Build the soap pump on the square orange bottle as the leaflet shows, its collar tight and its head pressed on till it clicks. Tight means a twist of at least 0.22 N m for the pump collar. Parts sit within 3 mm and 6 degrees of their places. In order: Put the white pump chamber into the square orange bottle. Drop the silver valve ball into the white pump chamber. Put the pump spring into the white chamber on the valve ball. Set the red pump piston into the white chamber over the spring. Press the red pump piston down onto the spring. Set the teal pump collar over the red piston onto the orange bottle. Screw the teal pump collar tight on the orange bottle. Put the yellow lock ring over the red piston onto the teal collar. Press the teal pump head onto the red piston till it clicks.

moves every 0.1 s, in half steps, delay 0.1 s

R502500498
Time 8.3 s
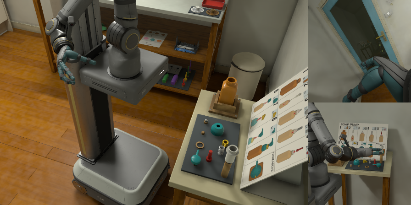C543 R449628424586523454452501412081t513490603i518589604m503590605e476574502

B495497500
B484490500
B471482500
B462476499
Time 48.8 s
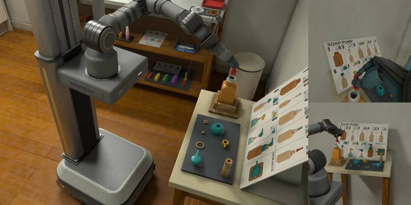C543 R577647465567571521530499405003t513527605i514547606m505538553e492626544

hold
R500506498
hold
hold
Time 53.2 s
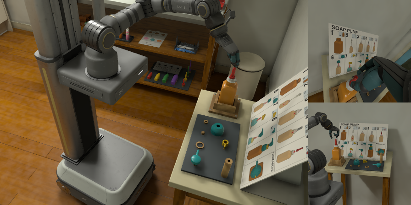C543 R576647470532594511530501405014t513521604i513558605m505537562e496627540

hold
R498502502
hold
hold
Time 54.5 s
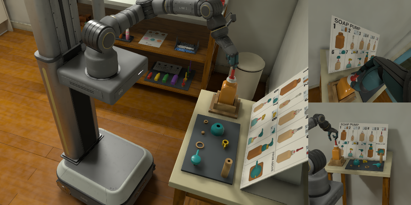C543 R576652471527596508530500405013t513521604i513556604m505537562e496629541

Ri499502501
Ri499503501
hold
Ri499503501
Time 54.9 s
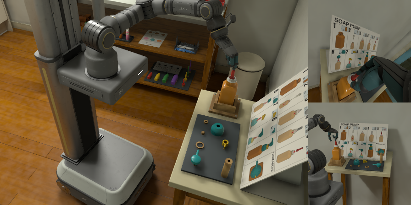C543 R576652471527596508530500405013t513521604i513556605m505537562e496629541

R501492496502496502500i499503501
R499464494501492504500
R495450477499486506500i500503501e513468478
R487454449497478508500i500499500e516460470
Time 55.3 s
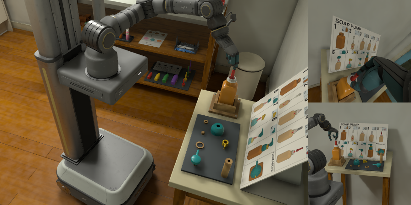C543 R576648471525597509533500406015t513521604i512559606m505537562e497626540

R479482424497468510500e523462460
R477514408496460513500i500498499
R475536407494456513500
R475550411492454513500
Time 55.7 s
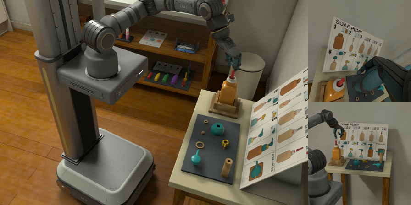C543 R572648458516598511552501414014t513521604i512558605m505537562e501620533

R476558414489454512500
R479566420488452512500e527490448
R479572422488452512500e529496444
R480578426488452512500e530506441
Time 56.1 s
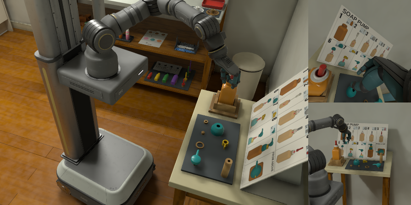C543 R568659444506600508572501431014t513521604i513558605m505537562e505617524

R480588428487454510500e530510439
R480598432487458508500e530522441
R484598444489466506500e527528448
R488586459e521530463
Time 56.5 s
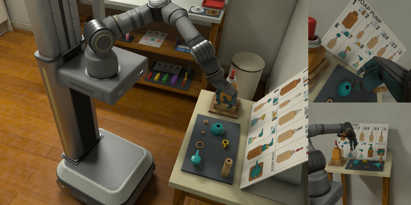C543 R565674433500600502587501450014t513521604i513558605m505537562e510620514

R493562477
R494536489
R497514496
hold
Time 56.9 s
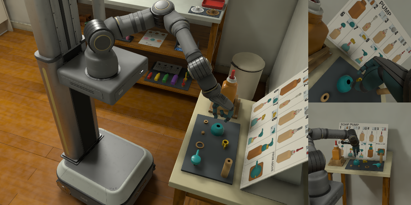C543 R564682430499600500589501454014t513521604i513558605m505537562e512623511

hold
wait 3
Rt500497500i500505501m500500503
Rt500487502i500514502m499501517
Rt500476501i505524501m498518535
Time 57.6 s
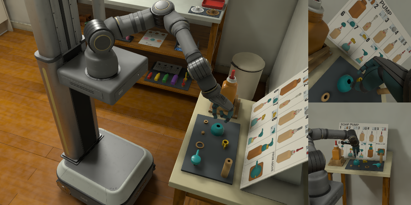C543 R564682430499600500589501454021t513517605i512564607m505536568e512623512

Rt500473498i505523498m498544537
Rt500481497i504517497m499550524
Ri504508498m502533507
Rm502516500
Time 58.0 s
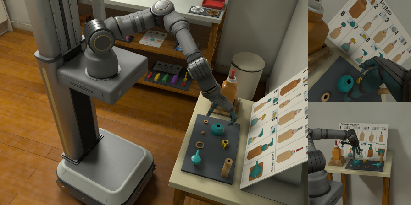C543 R564682430499600500589501454081t513491604i518587605m504584606e512623512

hold
hold
R498516498t500502501i500498501m500497500
R498532498t500507501i500492501m500491500
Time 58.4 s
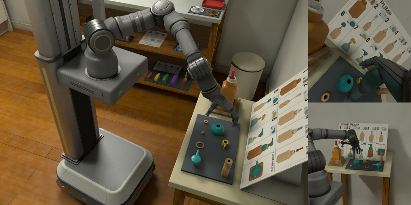C543 R564682430499600500589501454081t513490603i520589604m505589605e512623511

R496546499t500511501i500488501m500489500
R498550498t500511501i500490500m500489500
R498550500t500509501m500495500
R498544500t500506499i500500499m500495500
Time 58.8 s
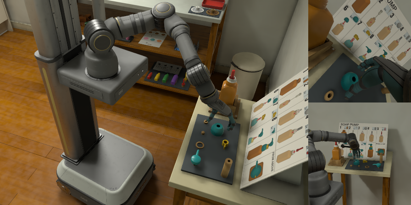C543 R564690430499600500589501454060t513503606i520575606m505576605e512626511

R498536500i500497500e504520499
R498528500t500497500i500498500m500496500e504516497
R500516498t500498500i500499500m501499500e502516502
Rt500501500e502506498
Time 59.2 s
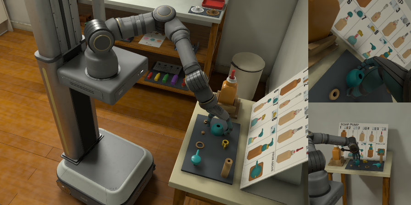C543 R564695431499600500589501454058t512503605i520574606m505572606e513628511

Rt500507500i500499500m500498500
Rt500508499i500497500m500496499
Rt500498500i500499500m500501500
Rt500497500
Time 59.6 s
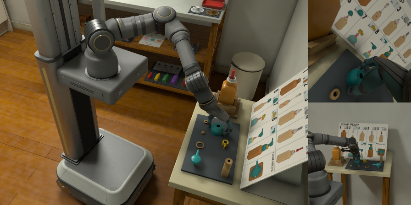C543 R564696430499600500589501454050t513509605i520572606m505570605e513629511

Rt500503500i500496500m500495500
Rt500502500m500495500
Rt500502500m500495500
Rt500502500i500496500m500495500
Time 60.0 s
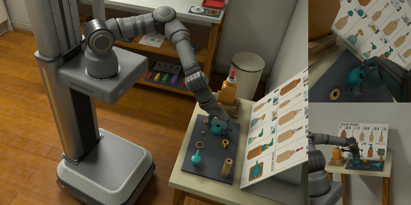C543 R564696430499600500589501454047t513509605i520569606m505567605e513629511

Ri500495500m500495500
Rt500498500m500498500
Ri500495500m500501500
Ri500494500
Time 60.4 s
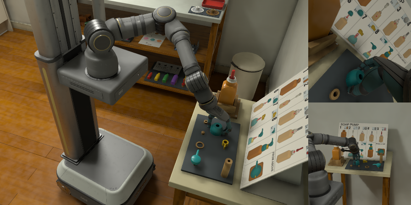C543 R564696430499600500589501454045t513507605i520564606m505565606e513629511

Ri500499500m500499500
Rt501508499i500498499m500495499
Rt501516499i500495499m500492498
Rt501519497i499492498m500491497
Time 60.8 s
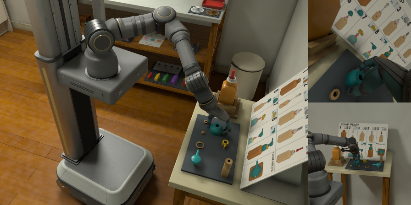C543 R564696430499600500589501454042t513509605i520563605m506563605e513629511

Rt501517498
Rt501518497i499489498m499489497
Rt500513499i499492499m500492499
hold
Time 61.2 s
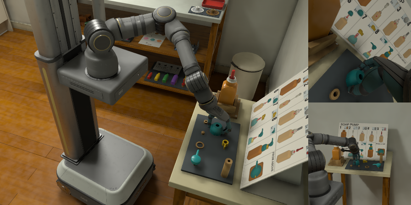C543 R564696430499600500589501454041t513509605i520562605m505562605e513629511

hold
R498478500500494500500m500493498
R500458500500488500500
R501438504500476500500
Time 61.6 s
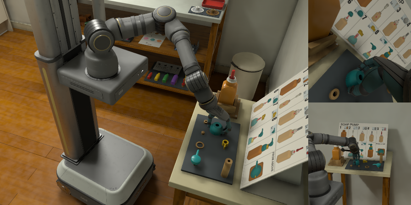C543 R564693431499600500590501456041t512509605i520562605m506562605e513627510

R503432506500464500500e496468484
R504430512500456500500e497470480
R506432513502452500500e497470476
R506436517502450500500e496470474
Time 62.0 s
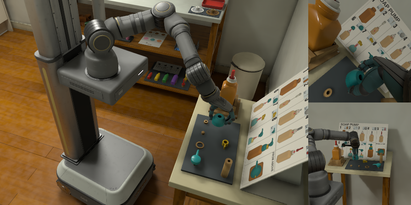C543 R565682432499600500597501477041t512509605i520562605m506562605e512622508

R507440519502450500500e496472474
R507444521500450500500
R507446523500452500500
R509450523500452500500
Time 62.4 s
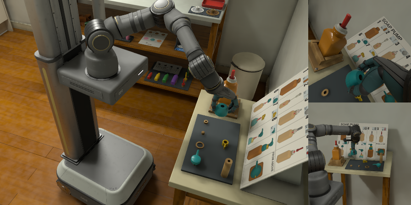C543 R566673436499600500600501505041t512509605i520562605m506562605e512617504

R509450523502452500500
R510452525502450500500
R510452527502450500500e496488472
R510454529502450500500e496492474
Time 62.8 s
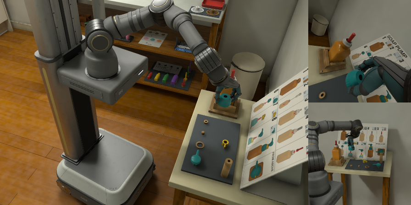C543 R568665440499600500595501533041t512509605i520562605m506562605e511614499

R512456531502452498500e498494474
R512456531502452500500
R512458531500452500500
R513456533500450500500t502514498
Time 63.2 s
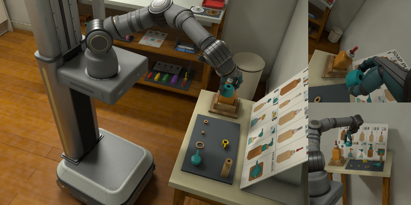C543 R570657445500600500582500557041t512509605i520562605m506562605e510613495

R513458535500450500500
R513458539502450500500e487482465
R514458541502452500500e487480461
R516456542502452500500e484484460
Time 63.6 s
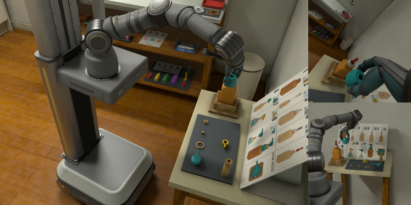C543 R572651452499600500563500578041t514509604i520562605m506562605e509610489

R516456546500452498500e492490457
R521460550500452498500
R520466554500456500500
R520480554502466500500t500514499
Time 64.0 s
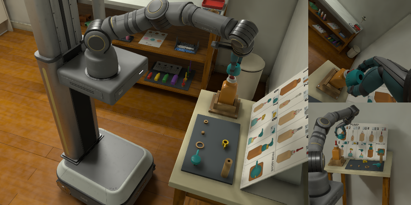C543 R575644460500600500539500592041t514509604i520562605m506562605e508610482

R517498550502478500500
R513526539
R510552525
R506562513
